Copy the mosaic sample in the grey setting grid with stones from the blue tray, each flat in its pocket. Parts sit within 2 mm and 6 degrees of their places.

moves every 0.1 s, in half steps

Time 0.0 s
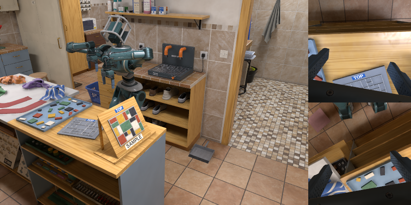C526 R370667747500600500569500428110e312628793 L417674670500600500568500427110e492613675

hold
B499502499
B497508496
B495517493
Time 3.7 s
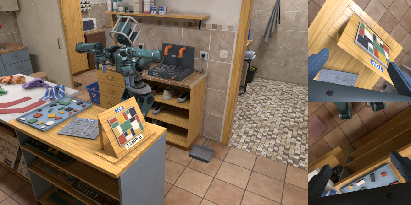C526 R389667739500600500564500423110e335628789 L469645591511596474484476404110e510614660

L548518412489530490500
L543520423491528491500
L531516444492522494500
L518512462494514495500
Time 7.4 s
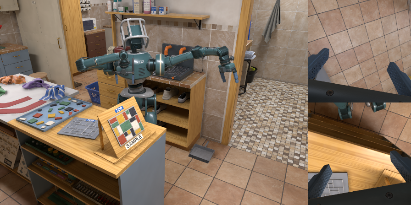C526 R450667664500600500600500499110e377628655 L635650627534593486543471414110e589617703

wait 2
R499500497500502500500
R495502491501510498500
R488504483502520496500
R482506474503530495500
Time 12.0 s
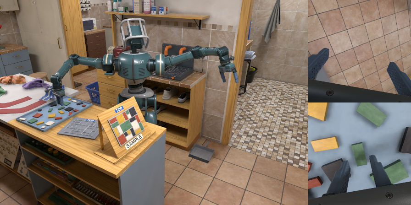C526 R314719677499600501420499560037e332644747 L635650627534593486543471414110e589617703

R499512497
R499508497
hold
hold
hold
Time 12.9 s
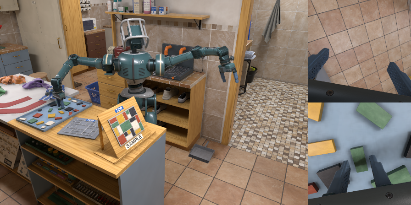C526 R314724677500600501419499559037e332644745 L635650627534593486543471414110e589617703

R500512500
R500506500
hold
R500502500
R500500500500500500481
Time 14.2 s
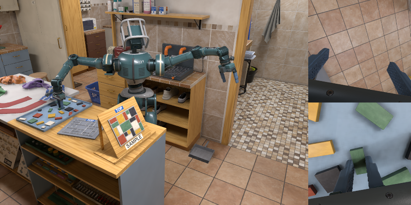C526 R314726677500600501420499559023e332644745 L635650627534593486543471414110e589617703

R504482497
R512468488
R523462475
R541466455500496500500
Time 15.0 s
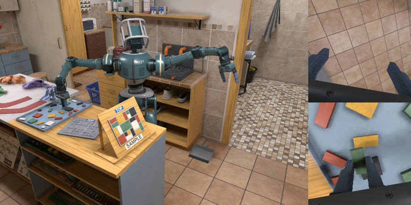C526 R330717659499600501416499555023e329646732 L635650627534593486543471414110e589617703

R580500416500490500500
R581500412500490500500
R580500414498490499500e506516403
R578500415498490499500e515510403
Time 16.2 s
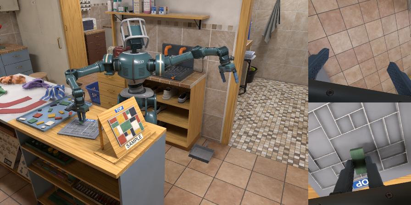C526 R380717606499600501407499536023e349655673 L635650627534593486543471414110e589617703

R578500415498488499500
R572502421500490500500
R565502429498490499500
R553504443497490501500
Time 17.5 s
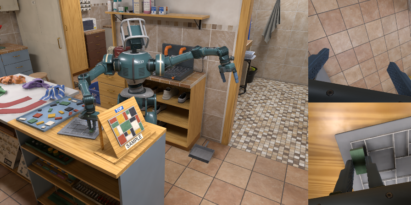C526 R402718582499600501403499522023e378656653 L635650627534593486543471414110e589617703

R491520491
R494522493
R499516497
R500512500
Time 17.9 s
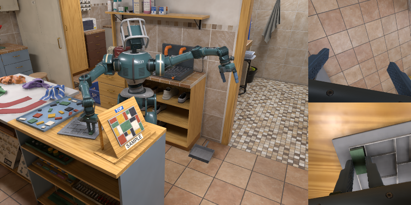C526 R401722581499600501403499522023e379658652 L635650627534593486543471414110e589617703

R500512500498500499510
R500508500498500499508
hold
hold
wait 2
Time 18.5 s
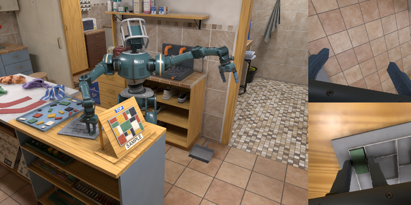C526 R401723581499600500403499522031e379659652 L635650627534593486543471414110e589617703

R499490502
R497480507
R489474524500504500500
R479478545502510501500
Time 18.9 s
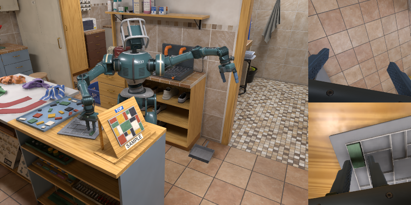C526 R399719584499600500403499524031e375657654 L635650627533593486543471414110e589617703

R466484568502514501500
R461492583500514500503
R456496594500514500500
R452500601503516499500
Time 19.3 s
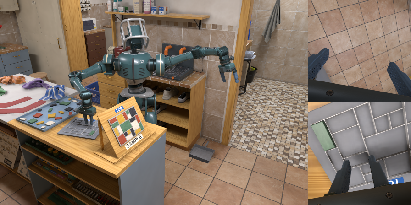C526 R391718602498600500406499534034e357656665 L635650627533593486543471414110e589617703

R450500605503516499500
R453500604503516499500e426486587
R453502604503516499500
R451502603503516499503
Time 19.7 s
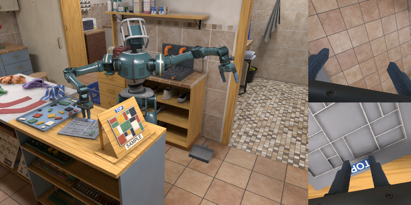C526 R381718623499600500410499545034e341654683 L635650627533593486543471414110e589617703

R450502605503516499500
R450500605500516500500
R451502603500514500500
R450502605503514499500
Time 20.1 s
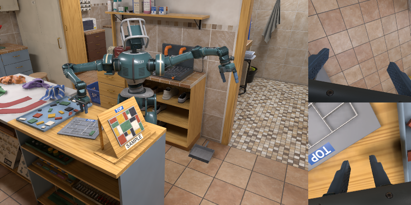C526 R371718645499600500416499554037e331652705 L635650627533593486543471414110e589617703

R451502603503516499500
R451500603502516501500
R451500603502514501500
R451500603500514500500
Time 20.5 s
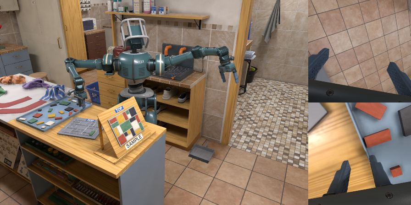C526 R360718666499600500422499563037e329647729 L635650627533593486543471414110e589617703

R451500603501516498500e522478626
R452500601503516499500
R455502596502516501500
R458504589500514500500
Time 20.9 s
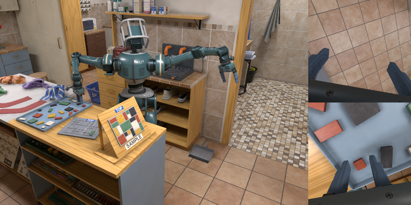C526 R351718687499600501430499571037e335642754 L635650627534593485543471414110e589617703

R466508572500514500500
R472510560502516501500
R482508538502512501500e522496537
R489506524500508500500e515500520
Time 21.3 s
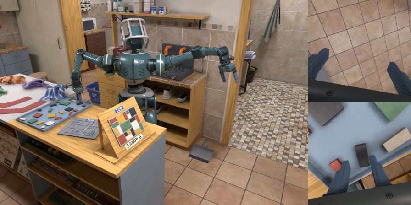C526 R346719698500600501437499578037e343638767 L635650627534593486543471414110e589617703

R495504511e507500512
hold
hold
hold
R498514499
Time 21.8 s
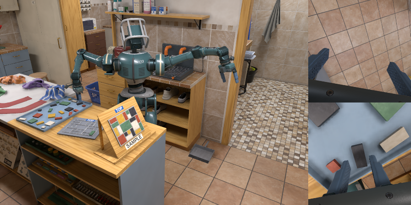C526 R345720699500600501438499578037e344638769 L635650627534593486543471414110e589617703

R498526499
R498528499
R500520500
R500512500
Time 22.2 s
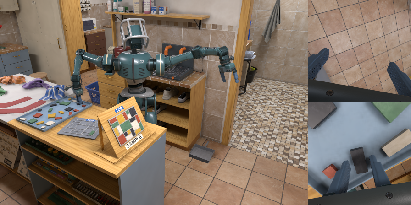C526 R345725699500600501438499578037e342638766 L635650627534593486543471414110e589617703

R500506500
hold
hold
R500500500500500500482
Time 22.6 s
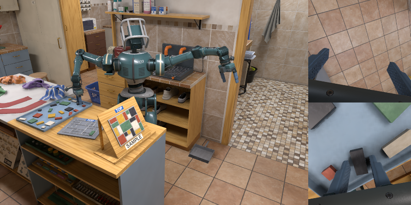C526 R345726699500600501438499578037e342638766 L635650627534593486543471414110e589617703

hold
hold
hold
hold
hold
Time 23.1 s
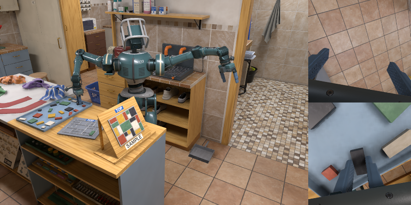C526 R345726699500600501438499578023e342638766 L635650627534593486543471414110e589617703

R501492498500500500496
R502482496
R504470486
R507462475500498500500
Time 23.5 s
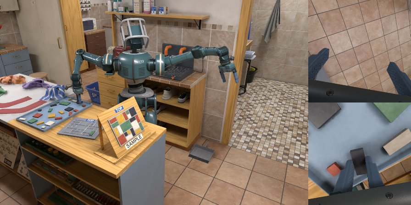C526 R345722698499600501438499578023e342638766 L635650627534593486543471414110e589617703

R515464450501494498500e476514462
R523472427501490498500e462522436
R528484407500488500500e453530407
R531494402500486500500
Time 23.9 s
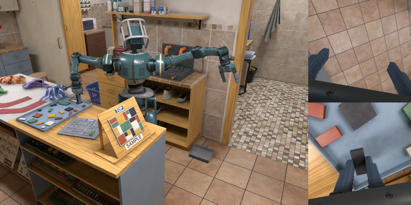C526 R350716684500600501433499574023e335642754 L635650627534593486543471414110e589617703

R531498397500484500500
R533500398500482500500
R533500396499482502500
R533500396497484501500
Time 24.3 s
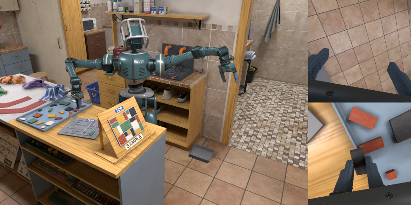C526 R356716662500600502424499565023e329647730 L635650627534593486543471414110e589617703

R532500396498484499500
R531498397500484500500
R533498396500484500500e517518393
R533500396497484501500e525508397
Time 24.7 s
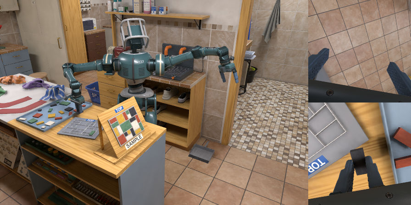C526 R364716638500600502417499555023e331652707 L635650627534593486543471414110e589617703

R532500396497482501500e532506400
R531498397497482501500e539508403
R533500398500484500500e546512407
R533502398500484500500
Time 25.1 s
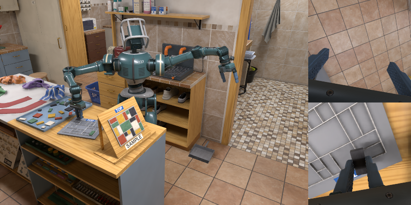C526 R371716617499600502411499545023e339653686 L635650627534593486543471414110e589617703

R531502397498484499500
R531500397497484501500
R527502405497484501500
R526504413497482501500
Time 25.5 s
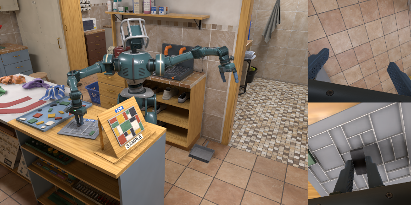C526 R377717596499600502406499534023e353655668 L635650627534593486543471414110e589617703

R519508432498484499500
R516512448498484499500
R508512469499488502500
R504508482499492502500
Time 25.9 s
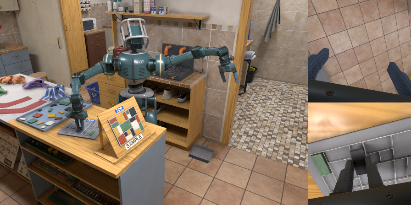C526 R380718587499600501403499525023e365656659 L635650627534593486543471414110e589617703

hold
R499500497498498499500
hold
R500500500500500500500
R499502502
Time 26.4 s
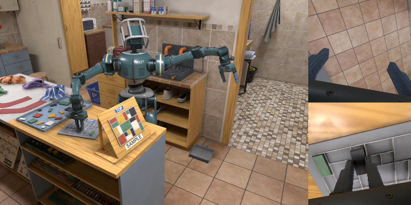C526 R380719586499600500403499523023e365657659 L635650627534593486543471414110e589617703

R497508501
R497514501
R500516500
R500514500
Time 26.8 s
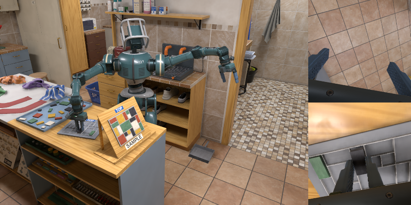C526 R380721586499600501403499523023e366658659 L635650627534593486543471414110e589617703

R500514500
R500512500500500500510
R500508500500498500508
hold
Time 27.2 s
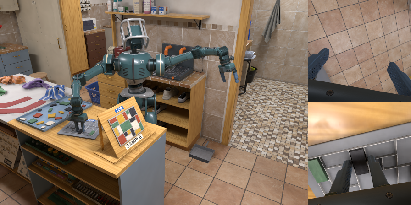C526 R380723586499600501403499522031e366659659 L635650627534593486543471414110e589617703

R500500500500500500500
hold
hold
R500488500
R495478502500500500505
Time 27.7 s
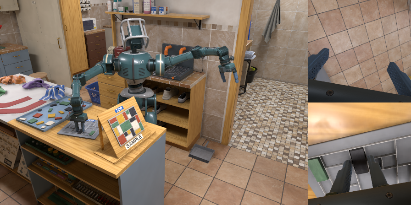C526 R380723586499600501403499522031e366658659 L635650627534593486543471414110e589617703

R475474510500502500500
R454478523500504500513
R429484533500504500500
R418490539500504500508
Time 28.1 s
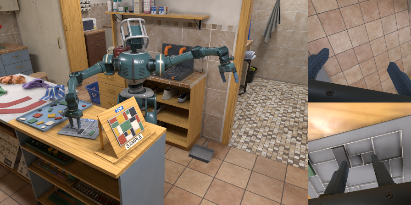C526 R369718591499600501403499525048e359656663 L635650627534593486543471414110e589617703

R404496543500506500500
R398500547501506498508
R396502548501506498500
R396500548502506501506
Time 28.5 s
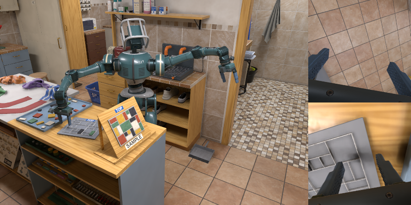C526 R348718601500600501404499529064e348656674 L635650627534593486543471414110e589617703

R396500548
R396500548500504500500
R401502546500506500500
R409504543500506500500
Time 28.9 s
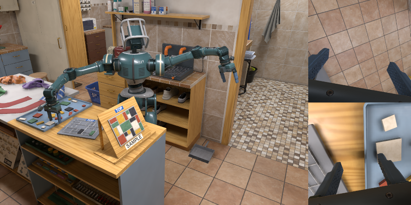C526 R329718610500600501405499532066e341655683 L635650627534593486543471414110e589617703

R427506534500506500500
R441510527500506500500
R460510519
R475508510
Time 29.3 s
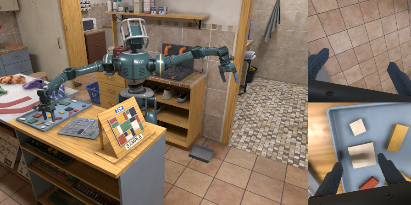C526 R316720616500600501406499535066e339656686 L635650627534593486543471414110e589617703

R489504504
hold
R500500500500502500500
hold
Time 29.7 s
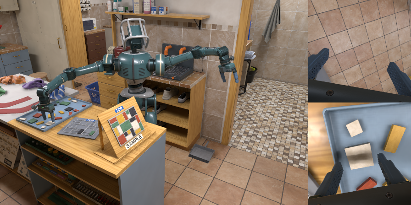C526 R315720616500600501406499535066e339656686 L635650627534593486543471414110e589617703

hold
R500512500
R500524500
R500528500
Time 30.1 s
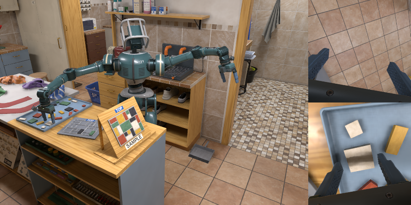C526 R315723616500600501407499536066e339657686 L635650627534593486543471414110e589617703

R502520501
R500512500499502502500
R500506500
hold
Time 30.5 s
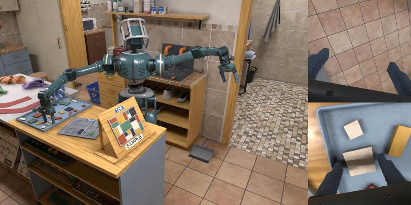C526 R315726616499600501407499537066e340658686 L635650627534593486543471414110e589617703

hold
R500502500500500500481
hold
R500500500
hold
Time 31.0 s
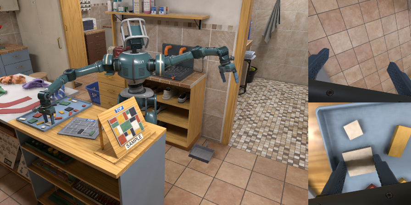C526 R315726616499600501407499537051e340658686 L635650627534593486543471414110e589617703

hold
hold
R500492500500500500495
R503482499
R512470497
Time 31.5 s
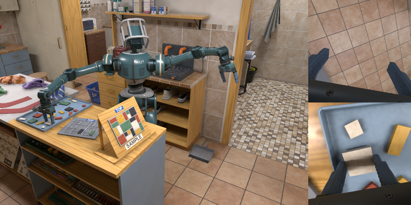C526 R315724616499600501407499537051e339657686 L635650627534593486543471414110e589617703

R526462492
R550462484500498500500e498478499
R571470476501496498500
R586482472501496498500
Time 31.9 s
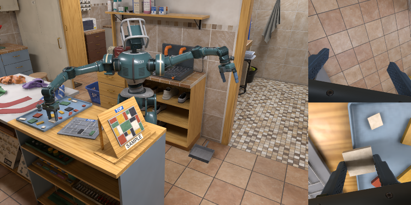C526 R327717612499600501406499535051e339654686 L635650627534593486543471414110e589617703

R594492469500496500500
R599498467500494500500
R600500466500494500500
R599500467500496500500
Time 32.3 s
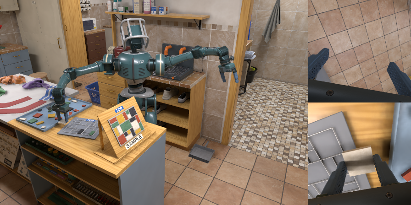C526 R348716606499600501405499532051e342654681 L635650627534593486543471414110e589617703

R599500467500496500500
R598498466501494498500
R599498467501494498500
R599500467500496500500
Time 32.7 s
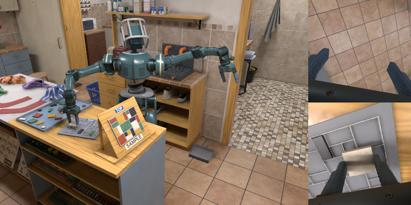C526 R365716599499600501404499529051e350655672 L635650627534593486543471414110e589617703

R597502468500496500500
R591504470500496500500
R582506472500494500500
R566508478
